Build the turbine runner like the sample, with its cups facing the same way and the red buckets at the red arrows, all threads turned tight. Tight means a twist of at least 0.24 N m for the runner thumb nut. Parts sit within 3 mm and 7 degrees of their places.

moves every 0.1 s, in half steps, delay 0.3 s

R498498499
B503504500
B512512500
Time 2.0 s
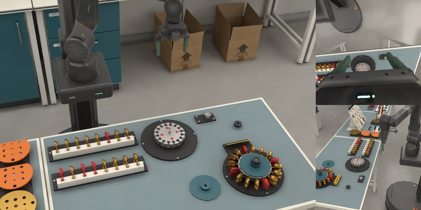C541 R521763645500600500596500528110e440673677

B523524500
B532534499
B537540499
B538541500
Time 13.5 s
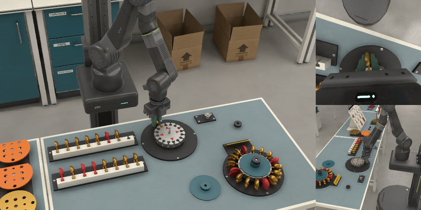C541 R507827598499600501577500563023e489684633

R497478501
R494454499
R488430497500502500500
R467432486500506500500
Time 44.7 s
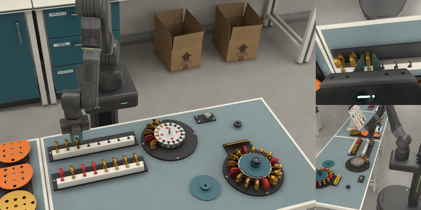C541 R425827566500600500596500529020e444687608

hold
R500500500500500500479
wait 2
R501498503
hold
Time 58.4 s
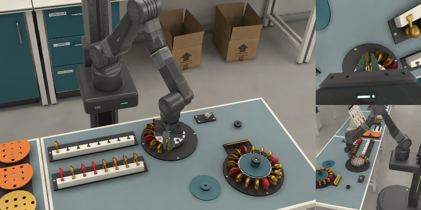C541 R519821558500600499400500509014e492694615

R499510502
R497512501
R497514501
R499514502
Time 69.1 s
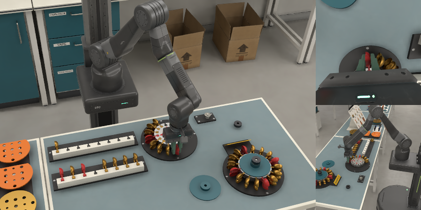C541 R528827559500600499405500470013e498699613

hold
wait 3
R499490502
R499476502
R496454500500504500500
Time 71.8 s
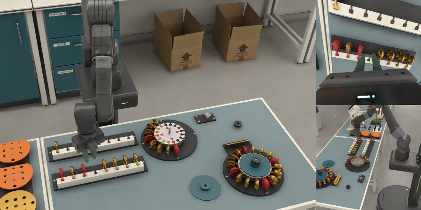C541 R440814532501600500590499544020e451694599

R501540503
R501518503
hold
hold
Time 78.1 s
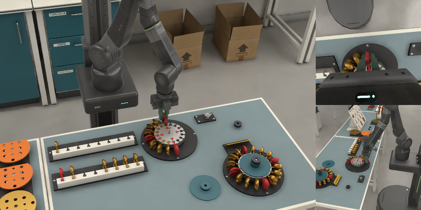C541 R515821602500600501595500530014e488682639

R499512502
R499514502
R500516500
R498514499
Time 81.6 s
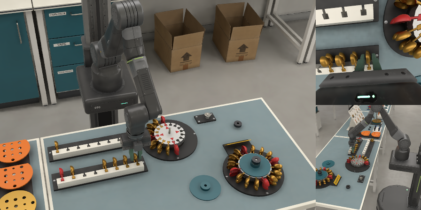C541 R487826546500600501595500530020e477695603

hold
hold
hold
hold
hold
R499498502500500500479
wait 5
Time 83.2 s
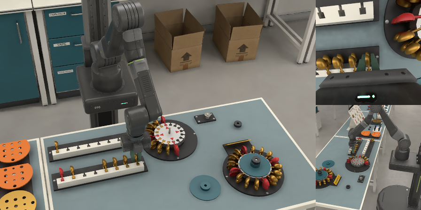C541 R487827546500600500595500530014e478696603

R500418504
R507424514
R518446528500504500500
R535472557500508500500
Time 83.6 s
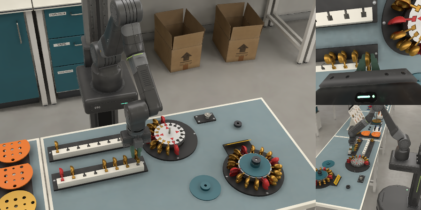C541 R487816546500600500595500530014e474690610

R553490585500512500500
R562498602502518501500
R565500606502522501500
R565500606501526498500
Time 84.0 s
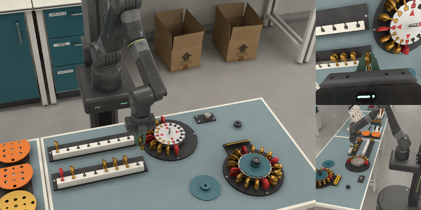C541 R494808557500600500597500525014e475684620

R565498606501530498500
R565498606503528499500
R565500606503524499500
R560510597503518499500
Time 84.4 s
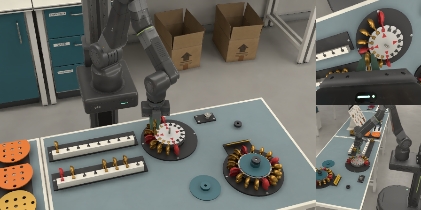C541 R508808580500600500600500506014e479680633

R551522584501512498500
R533542556501506498500
R514554527
R504546506
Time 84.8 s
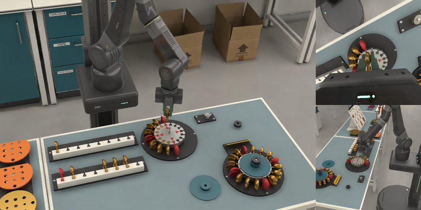C541 R521811600500600501600500492014e484679643

R500528500
R497512501
R497502501
hold
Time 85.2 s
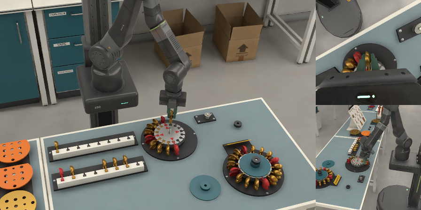C541 R524820603500600501600500491014e491683640

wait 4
R496500498
hold
hold
hold
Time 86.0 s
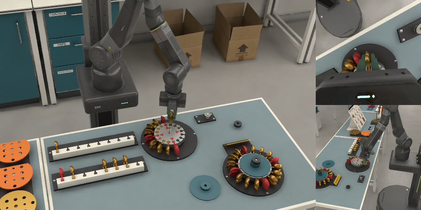C541 R523821603500600501600500491014e492683640

R499500502
R499504502
R497506501
R497508501
R497510501
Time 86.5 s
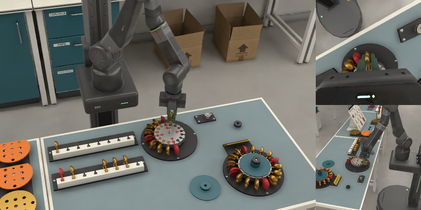C541 R524821603500600501600500491014e492684640

R498512499
R498512499
R498514499
R497514501
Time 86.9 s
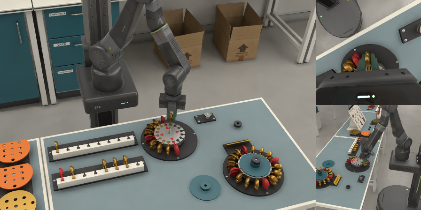C541 R523824603500600501600500491014e494685638

R497510501
R500506500
hold
hold
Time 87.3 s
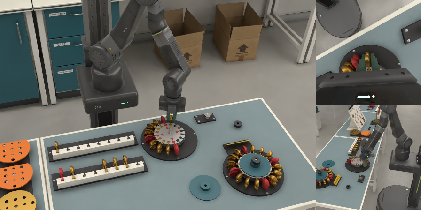C541 R523827603500600501600500491014e496686637

R497498501
R497498501500498500510
R497500501500498500507
R498500499500500500500
hold
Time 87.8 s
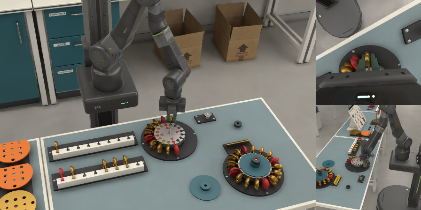C541 R523827603500600501600500492014e497686637

R497496501
R497482501
R497464501
R494440495
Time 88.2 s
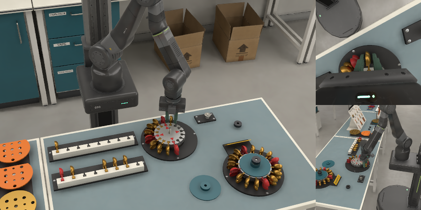C541 R523827603500600501600500492024e497686637

R485426484500498500500
R463442456500496500500
R441472428500492500500
R427492406500486500500
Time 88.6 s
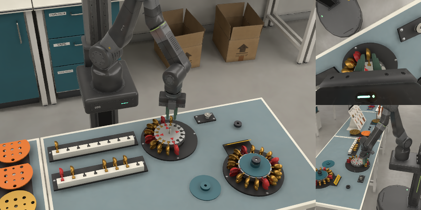C541 R522816601500600501600500492021e487681641

R422498399499482502500
R418500397497476501500
R418500397497472501500
R419500395497472501500
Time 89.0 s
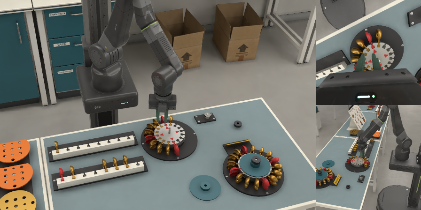C541 R510812586501600501600499500021e482680636

R419500395499474502500
R418500397499480502500
R423504401497484501500
R438518422498490499500
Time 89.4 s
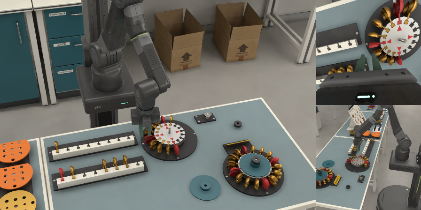C541 R491812561500600501598500521021e474684620

R457534446498494499500
R478554472
R494566490
R499554502499500502500
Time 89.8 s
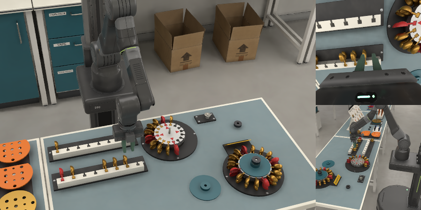C541 R478816544501600501596499529021e470690608

R501530503
R501510503
R499502502
hold
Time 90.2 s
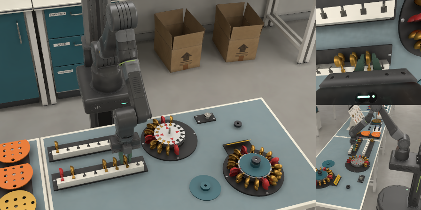C541 R477827543500600500595500530021e472696601

hold
hold
hold
R501498503
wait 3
R499500502500500500479
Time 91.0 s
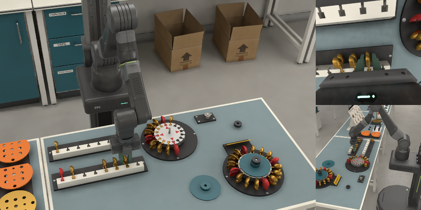C541 R477827543500600500595500530021e472696601

hold
hold
hold
hold
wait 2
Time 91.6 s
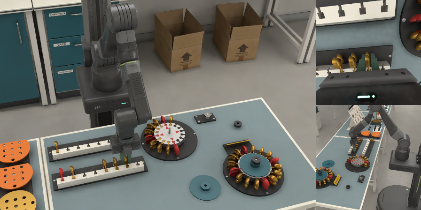C541 R477827543500600500595500530014e472696600

hold
R501484503
R501466503
R499438502
R501420503
R508424511500502500500
R521446526500504500500
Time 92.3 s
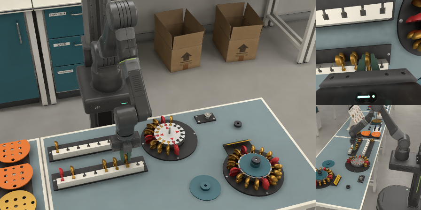C541 R477821543500600500595500530014e471692605

R545472550500510500500
R566488571500518500500
R580498584500528500500
R581500590501536498500
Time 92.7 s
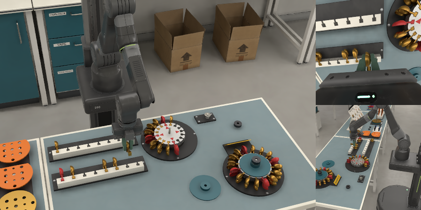C541 R482809548500600500597500526014e470686615

R582498592503544499500
R583498590503548499500
R585498591501548498500
R585500591501546498500
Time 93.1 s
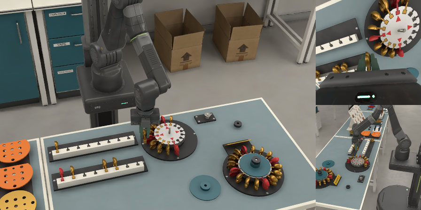C541 R499808567500600500600500501014e477682626

R584500593501542498500
R581500590501536498500
R574510582501528498500
R564524570503518499500
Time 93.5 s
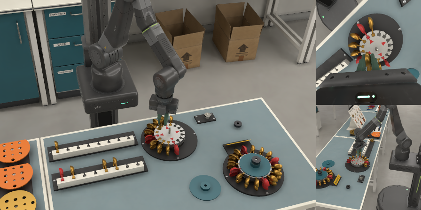C541 R518809586500600500595500468014e483681636

R541544544503510499500
R519554520501504498500
R505544504
R500526500
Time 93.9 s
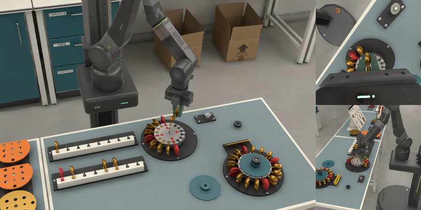C541 R531814600500600501589501454014e491683641

R496510500
R497502501
R497498501
hold
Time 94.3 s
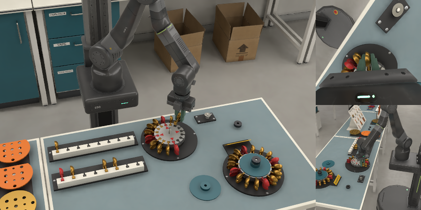C541 R532821601501600501589500454014e496686639

hold
hold
hold
R496498500
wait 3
R498502499
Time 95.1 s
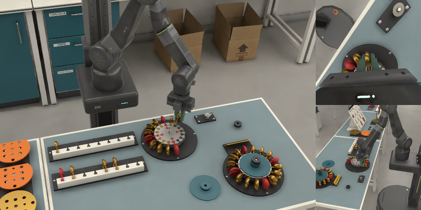C541 R532821601501600501589500454014e496686639

R498504499
R497506501
R497508501
R497510501
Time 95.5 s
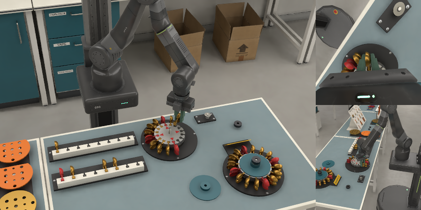C541 R532821600500600501589500454014e496686638

R498512499
R497514501500498500500
R497516501
R498514499
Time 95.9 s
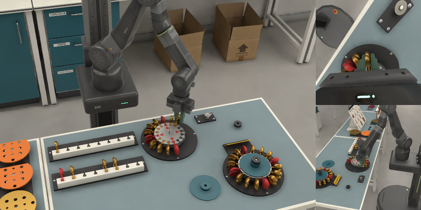C541 R532824601501600501589500454014e498687637

R498510499
hold
R497500501
hold
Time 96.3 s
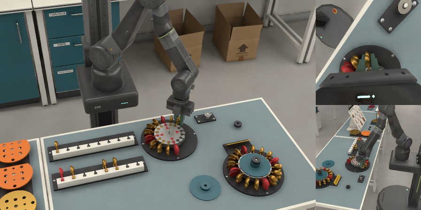C541 R532827601500600501589500454013e500689636

hold
R498498499500500500510
R498498499500500500507
hold
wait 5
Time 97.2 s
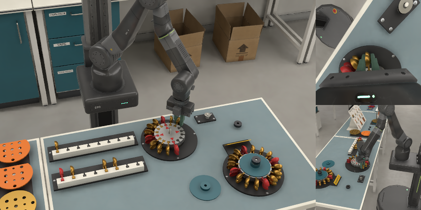C541 R532827601500600501589500454013e500689636

R497496501
R497484501
R497466501
R493440497
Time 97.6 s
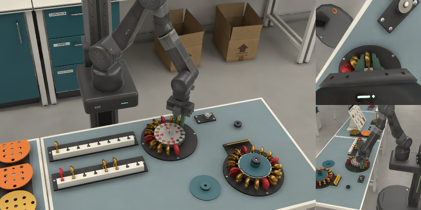C541 R532827600500600501589500454020e500689636

R484424488
R457442464500494500500
R433470440500488500500
R416490420500478500500
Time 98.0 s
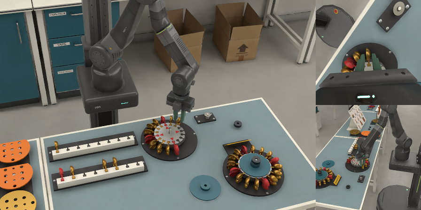C541 R531816599500600501589500455020e492683640

R406498413500470500500
R402500412498462499500
R402500412497456501500
R402500412497454501500
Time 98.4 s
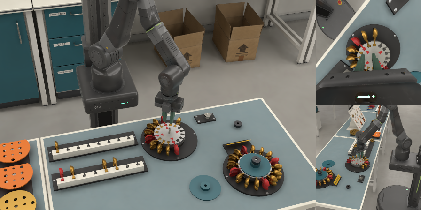C541 R514812584501600502595500468020e483682633

R403500410499454502500
R403500410499456502500
R403500410497460501500
R404500413497466501500
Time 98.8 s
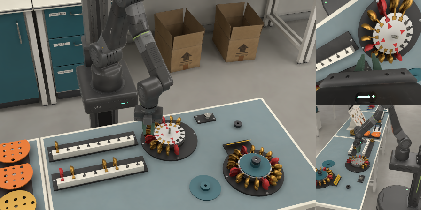C541 R494812565501600501600499501020e475683622

R409504417497474501500
R428518433499484502500
R449534454499490502500
R475554477
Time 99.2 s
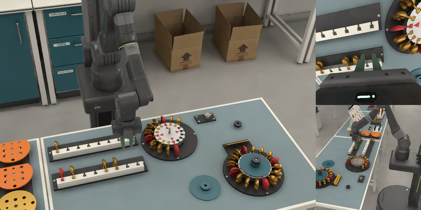C541 R473812546501600500597499526020e467687611

R492566494
R502552501
R501530503
hold
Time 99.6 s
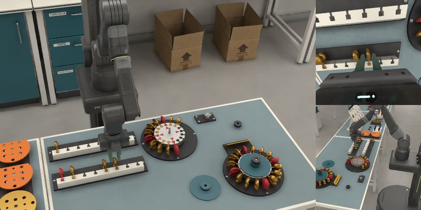C541 R466823540500600500595500530020e466694600

R499502502
hold
hold
hold
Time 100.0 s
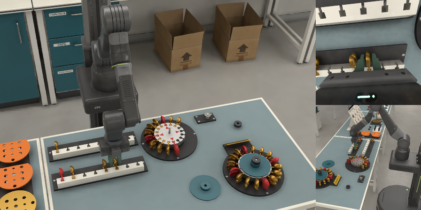C541 R467827540500600500595500530020e467696598

R501500503
R503500504
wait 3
R499498502500500500479
hold
